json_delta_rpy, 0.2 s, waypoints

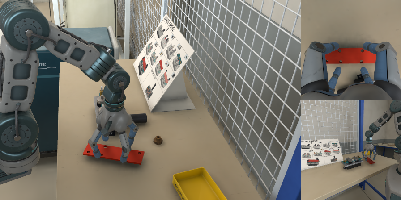R 402 -171 48, -1 0 -100, -3 100 0, 98, tips 0 -58 157, 59 0 158, 0 59 157, -59 0 158. Base. Camera 24 -908 773, 48 69 -54, 84 -54 6

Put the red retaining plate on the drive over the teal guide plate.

{"arm": {"position": {"x": -0.1, "y": -0.1, "z": -15.8}, "rotation": {"roll": 0.0, "pitch": -0.1, "yaw": 0.0}, "thumb": {"thumb_x": 0.0, "thumb_y": 0.1, "thumb_z": -0.2}, "index": {"index_x": -0.2, "index_y": 0.0, "index_z": 0.4}, "middle": {"middle_x": 0.0, "middle_y": -0.4, "middle_z": 0.7}, "ring": {"ring_x": 0.2, "ring_y": 0.0, "ring_z": 0.2}}}
